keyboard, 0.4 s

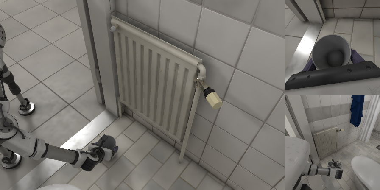R -173 1094 623, 21 68 70, 96 0 -29, 85. Camera 1179, 0 75 66, 100 0 0

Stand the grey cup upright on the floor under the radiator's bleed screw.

> d27 r2 w86 e2 x4
